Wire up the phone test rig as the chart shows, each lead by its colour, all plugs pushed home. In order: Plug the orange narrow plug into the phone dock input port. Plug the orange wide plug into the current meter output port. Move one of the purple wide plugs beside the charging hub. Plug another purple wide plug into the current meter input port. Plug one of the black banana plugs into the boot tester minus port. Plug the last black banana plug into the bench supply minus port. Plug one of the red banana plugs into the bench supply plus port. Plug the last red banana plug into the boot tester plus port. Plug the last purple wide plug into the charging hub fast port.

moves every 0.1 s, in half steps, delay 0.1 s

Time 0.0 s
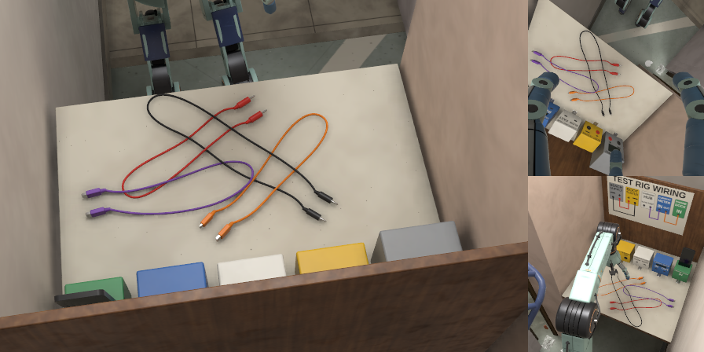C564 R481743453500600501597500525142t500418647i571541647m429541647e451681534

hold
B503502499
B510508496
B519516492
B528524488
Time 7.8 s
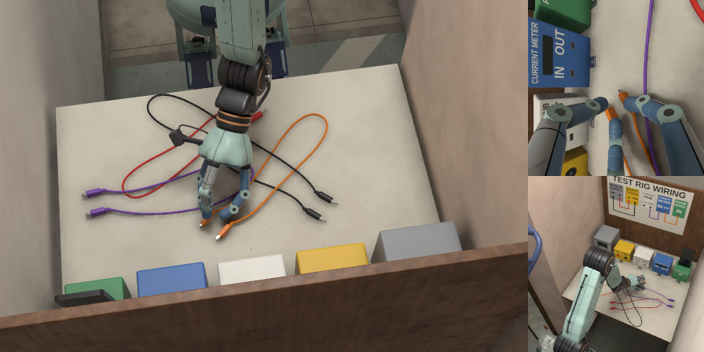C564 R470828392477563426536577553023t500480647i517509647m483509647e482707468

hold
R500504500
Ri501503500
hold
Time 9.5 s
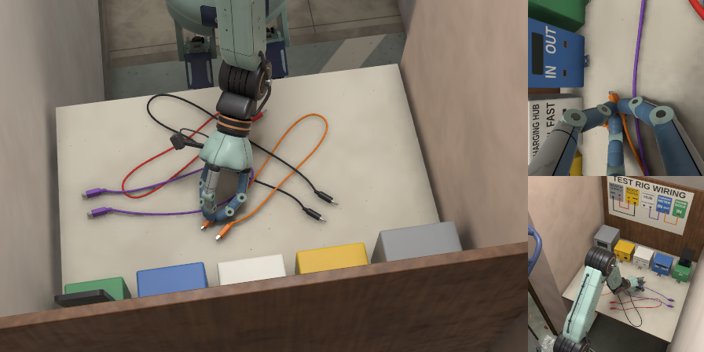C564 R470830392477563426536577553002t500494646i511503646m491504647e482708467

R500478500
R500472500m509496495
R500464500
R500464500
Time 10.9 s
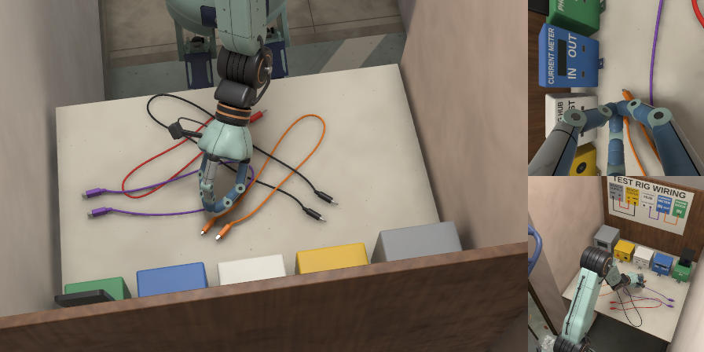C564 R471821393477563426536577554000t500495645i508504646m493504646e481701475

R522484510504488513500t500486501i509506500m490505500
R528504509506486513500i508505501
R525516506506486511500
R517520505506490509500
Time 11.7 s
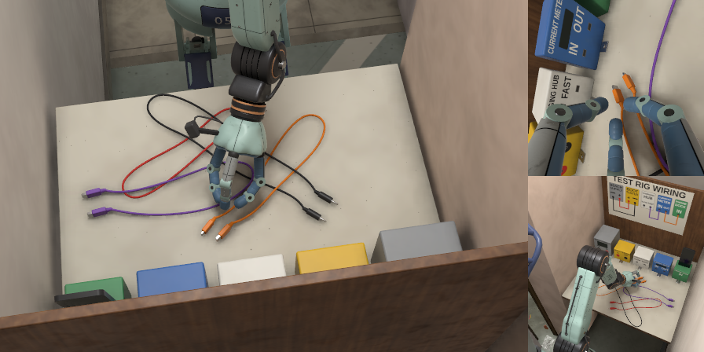C564 R477822394479564426518577561023t500481646i517510647m483510646e484702474

hold
hold
R489504494500498500500
R479508487500494500500
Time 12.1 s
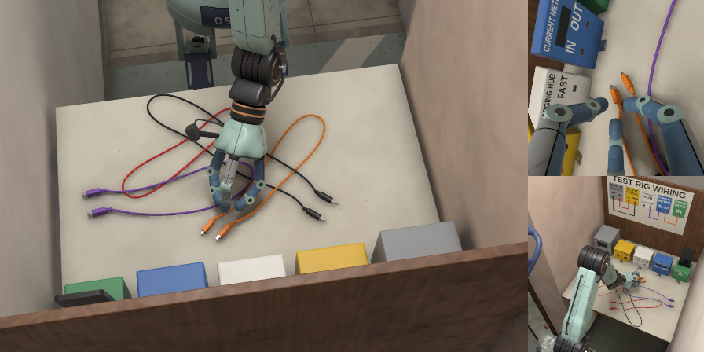C564 R477823394479564426517577562023t500481646i517510647m483510646e484703473

R475508484500494500500
R475508484500494500500
R475508486500494500500
R478510488500494498500
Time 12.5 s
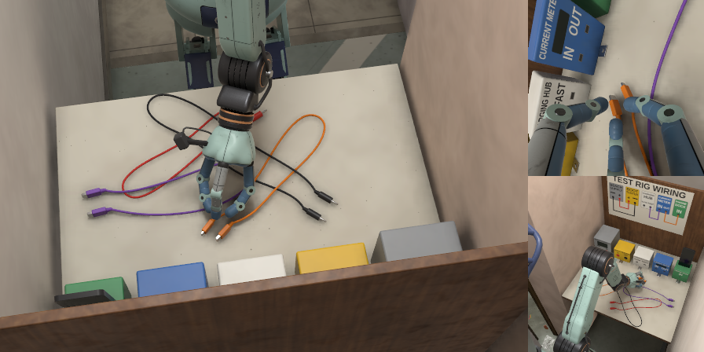C564 R472825391482564425515577562023t500481646i517510647m483510646e480705470

R486516492
R495522497500498500500
R500522500
R500516500
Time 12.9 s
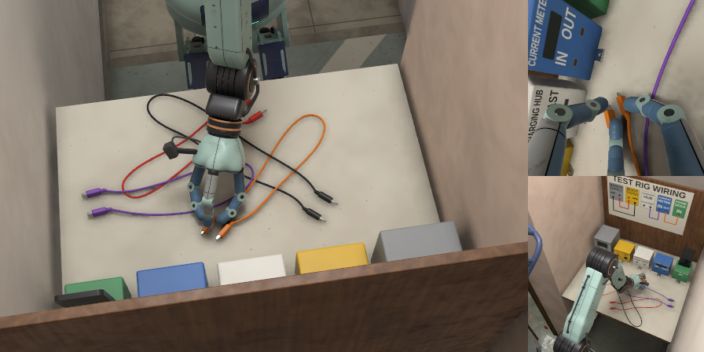C564 R470829389484564425513577563023t500481646i517510647m483510646e479708467

R500510500
hold
hold
Ri501503500m500502501
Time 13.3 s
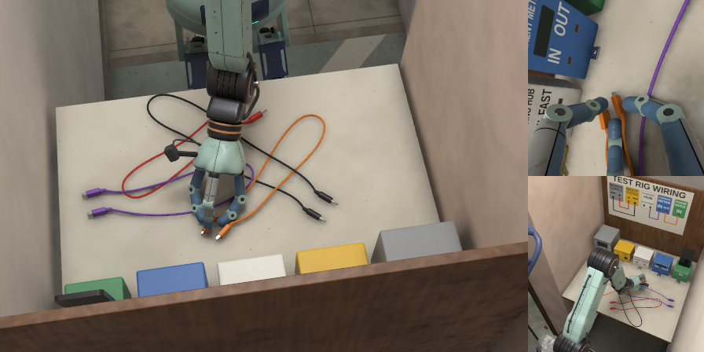C564 R470830389484564425513577563022t500481646i517508646m483508646e479708466

Rt500505500i496500500m504500501
hold
Rt500505500i496499500m504499500
R500506500t500505500i495499500m505498500
Rt500505500m505498500
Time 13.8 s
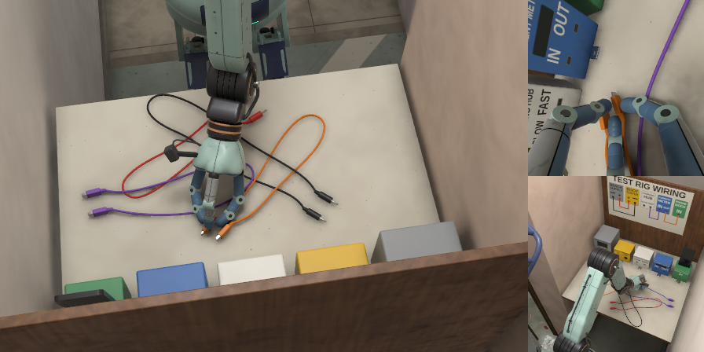C564 R469831389484564425513577563012t500487647i514506646m487506646e479709466

Rt500505500i496499500m505499500
R502504498t500505500i495499500m503500500
Rt500503500i499502500m500501500
Rt500504498i494499497m506498497
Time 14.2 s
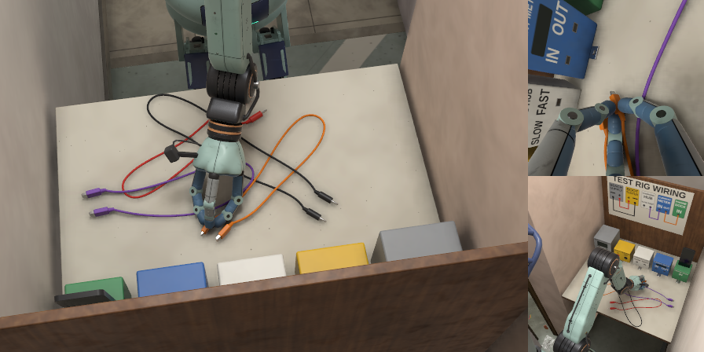C564 R470831389484564425513577563006t500491647i512504647m489505647e479709466

Rt500507496i490497495m510496495
hold
R500496500t500506497m509496496
R500488500
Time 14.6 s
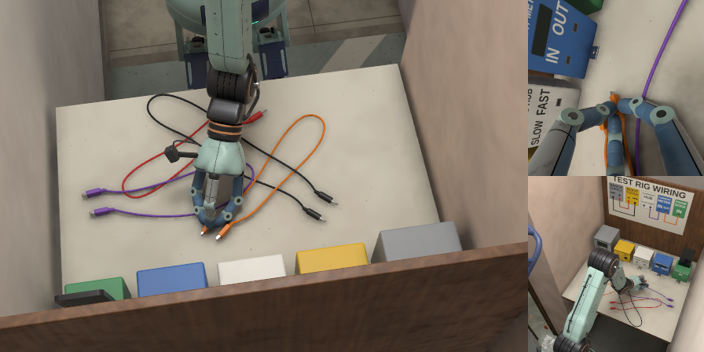C564 R470831389484564425513577563004t500492646i512504646m490504647e479709466

R500480500
R500472500
R500464500
R500462500
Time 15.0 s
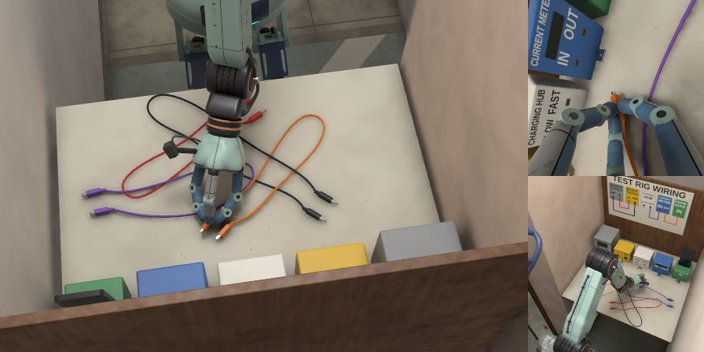C564 R470825389484564425513577563004t500493646i512505646m490505647e478705470

R500474500
hold
hold
hold
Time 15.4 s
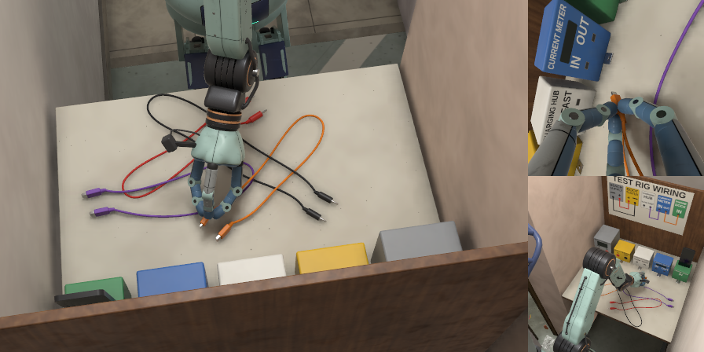C564 R470822389484564425513577563004t500493646i512505646m490505647e478702473

R495490507510498508500
R490480512521494517500
R483480509527490514500
R478486502532486509500
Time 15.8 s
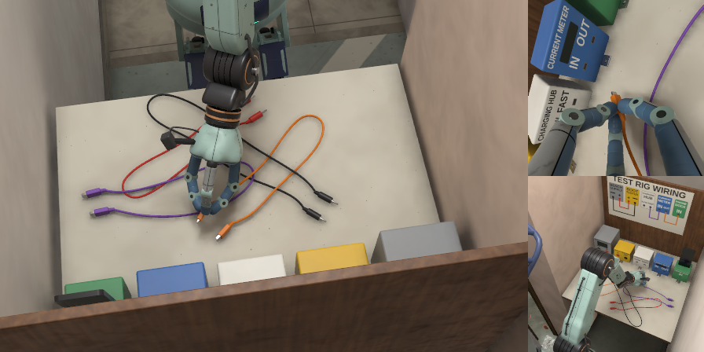C564 R468819391482572433504569572004t500493646i511505646m490505647e478699477

R474488492531484505500
R479494487519480495500
R484500491511482492500
R487502498
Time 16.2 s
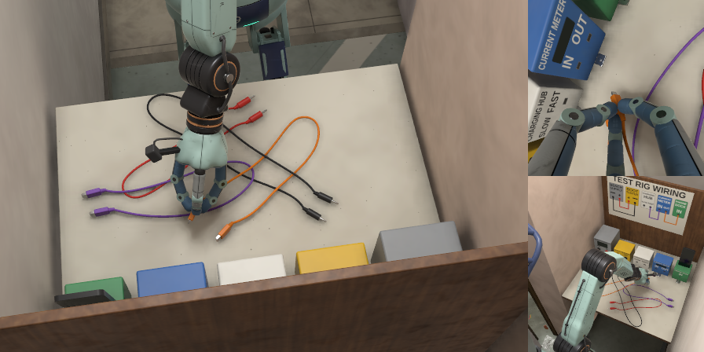C564 R463818390491582443495556582004t500493646i511505646m490505647e473698478

R496500501
hold
hold
R500498500t500504498i492497496
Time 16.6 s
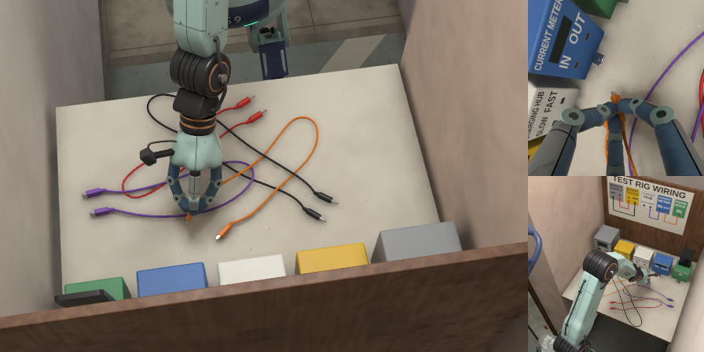C564 R463818390491582444494556583004t500493646i511505646m490505647e473698478

R500490500500504498500t500502499i496499498m504498498
R500480502499510496500t500499500i501500500m499500500
R501474504499512496500t500497500i502501500m498501500
R503474504500512498500t500495500i503502500m496502500
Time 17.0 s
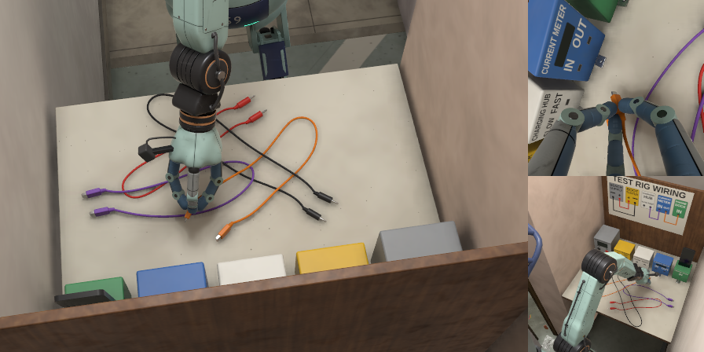C564 R463814390491582443500557582007t500492646i513505647m489505647e473696481

R505476503500518498500t500489500i507505499m493505499e509488517
R507474505499534492500i504504500
R510478521498546488500m496503500
R509468519496542489500
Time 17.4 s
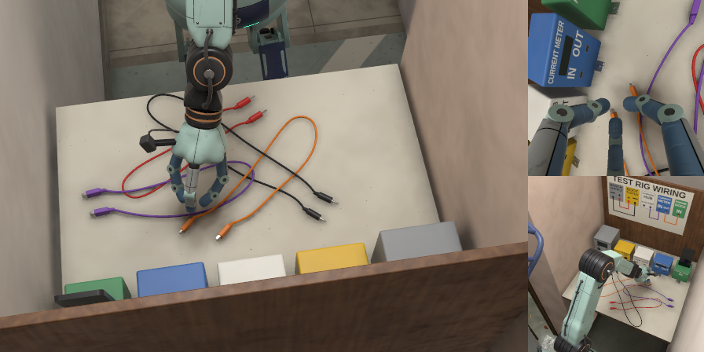C564 R464809392482581445520558579023t500481646i518509646m483509646e476693484

R507498507499528492500
R502504498499514496500t500499501
R500502502
hold
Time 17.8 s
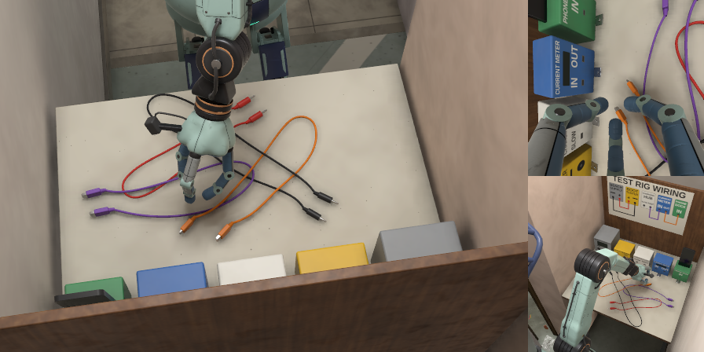C564 R464809393478582447532558575024t500480647i518510647m482510647e477693485

hold
R489522486498494502500
R479544475494490503500
R475554472492488503500
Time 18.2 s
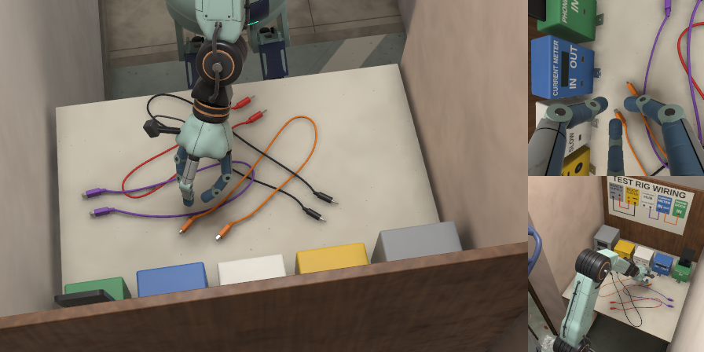C564 R462813391479581445529559575024t500480647i518510647m482510647e476696481

R475550474492488503500
R482548479494488503500
R492546489
R499540496
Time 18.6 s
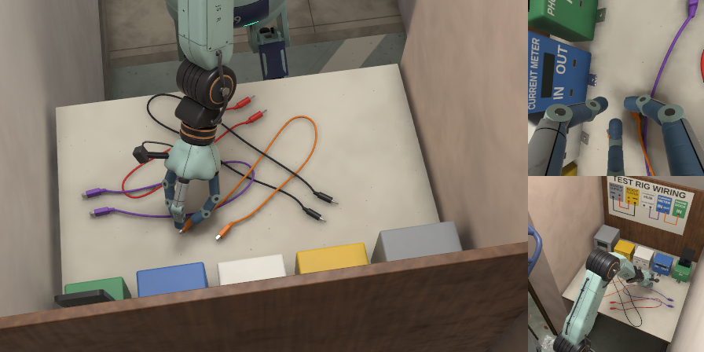C564 R458824386482578440522562575024t500480647i518510647m482510647e473703472

R502532502
R503524504
R505516505
R507510507
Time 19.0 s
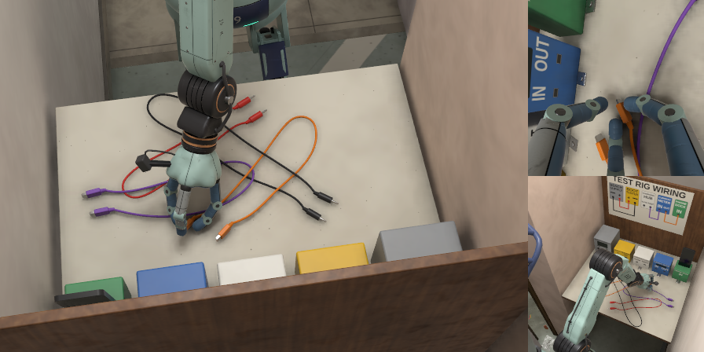C564 R459830387482578440522563575024t500480647i518510647m482510647e473706469

R510506512
R513502516
R515502518
R515502518i499502500m500502500
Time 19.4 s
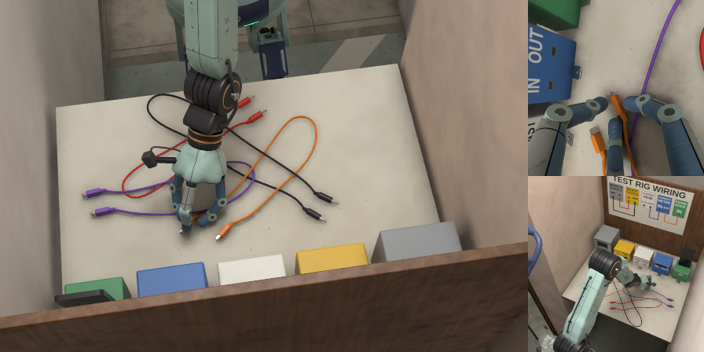C564 R462830390482578440522563575023t500480647i518508646m483508646e475705469

R513500516
R513500514
R512502512m500502501
R508498509i500502501
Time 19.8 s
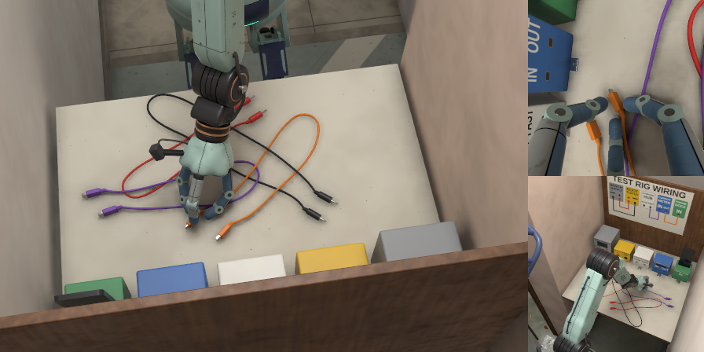C564 R464830393482578440522563575023t500480647i517509646m483509646e476704470

R503490504m499502501
R502484500496500501500m499502501
R508480497487500504500i500499500m499500500
R515480495479500506500
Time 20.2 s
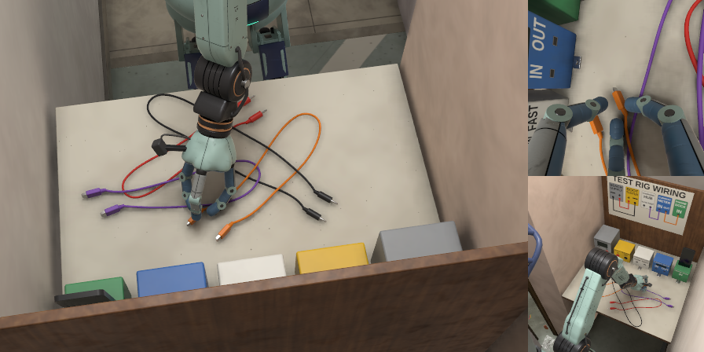C564 R465827393481575437521566572024t500480647i517511647m483511647e477702472

R518480497477500506500
R514484498479500506500
R508492499
hold
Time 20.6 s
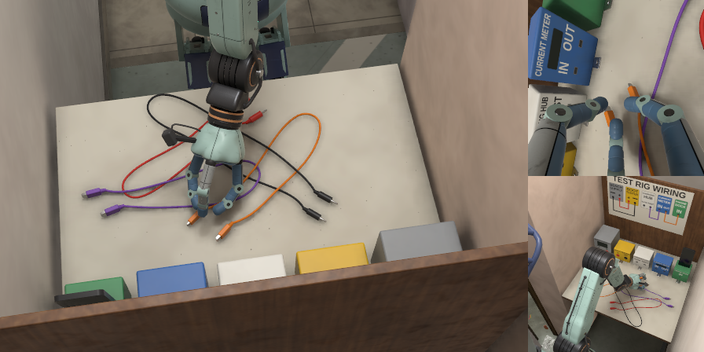C564 R468824392478565427518576562024t500480647i517510647m483510647e480703472

hold
hold
R486508502498506500500
R477518506498510500500
R483524505
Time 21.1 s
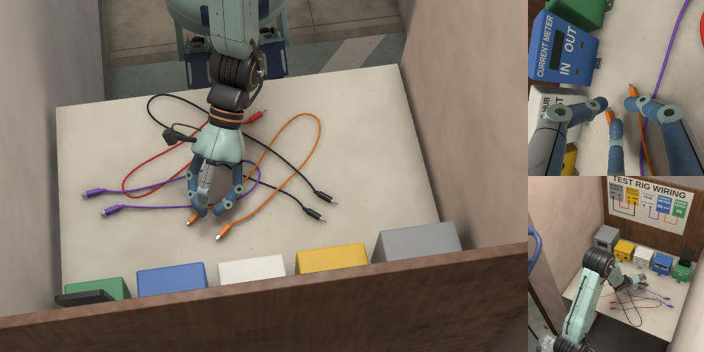C564 R466825393476564427520577561024t500480647i517510647m482510647e479704471

R494526501
R500522500
R500518500
R500510500
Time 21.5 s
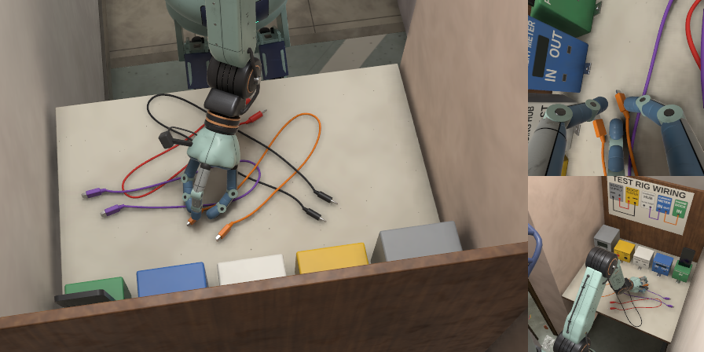C564 R465830393475564428521577561024t500480647i517510647m482510647e479708467

Ri500501500
hold
Rm501501500
Rt500506500i496499500m505499500
R500504498
Rt500506499i495499500m504498500
